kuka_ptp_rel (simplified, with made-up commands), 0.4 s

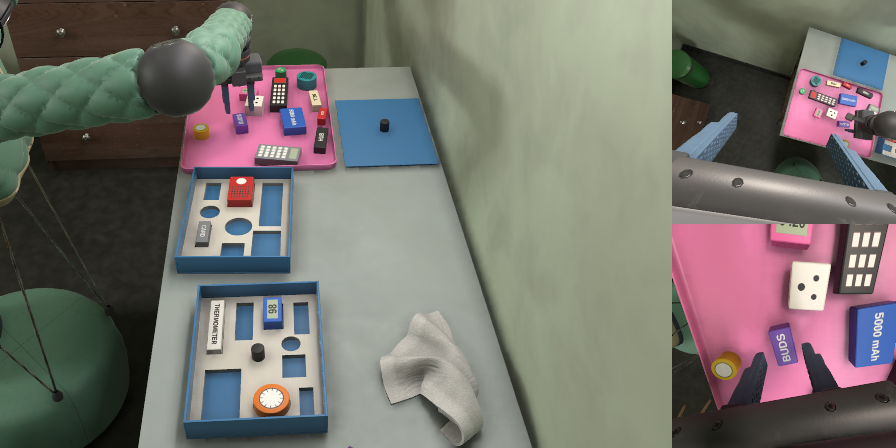R joints 110 23 -109 111 -77 73 -12, 657 55 63, 0 0 -100, 100 10 0, 44. L joints 137 68 -91 117 105 -103 50, 583 386 478, 43 0 -90, 0 -100 0, 110. Torso joints 546. Base. Camera 659 -1447 966, 12 75 -65, 99 -14 2

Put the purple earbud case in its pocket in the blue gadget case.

R: PTP_REL {A1 0.05, A2 0.20, A3 0.01, A4 0.17, A5 0.00, A6 0.03, A7 -0.03}
